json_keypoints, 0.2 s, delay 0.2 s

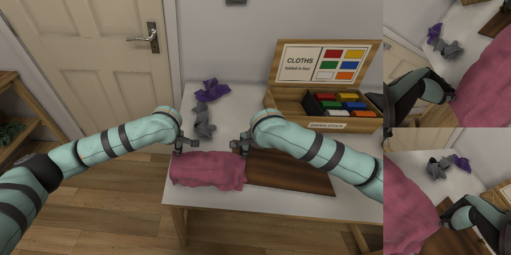R 510 -127 68, -20 -1 -98, 98 5 -20, 0, tips 12 35 104, 18 42 105, 5 42 105. L 508 89 66, -19 0 -98, -98 2 19, 0, tips 12 -31 105, 18 -41 105, 7 -42 105. Base. Head 5 38. Camera 159 7 563, 68 7 -73, 9 -100 -1
{"right": {"points": [534.1, -125.9, 185.9, 500.5, -127.6, 70.3, 520.1, -126.6, 66.3], "thumb": [11.5, 34.8, 104.5], "index": [18.3, 42.1, 105.5], "middle": [5.4, 42.5, 105.3]}, "left": {"points": [531.4, 88.5, 183.3, 498.2, 89.1, 67.6, 517.8, 88.7, 63.7], "thumb": [12.4, -30.8, 105.3], "index": [18.0, -41.2, 105.2], "middle": [7.0, -41.9, 105.0]}, "base": [0.0, 0.0, 0.000], "head": [0.088, 0.664]}

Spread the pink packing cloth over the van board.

{"right": {"points": [579.0, -126.0, 159.8, 533.3, -127.8, 48.4, 552.5, -126.8, 42.3], "thumb": [16.0, 62.4, 90.4], "index": [15.5, 23.4, 95.6], "middle": [3.9, 33.2, 99.6]}, "left": {"points": [576.3, 88.5, 155.8, 531.1, 89.0, 44.2, 550.2, 88.7, 38.3], "thumb": [16.1, -61.7, 90.3], "index": [15.8, -23.2, 95.4], "middle": [4.6, -32.9, 100.0]}, "base": [0.0, 0.1, 0.000]}
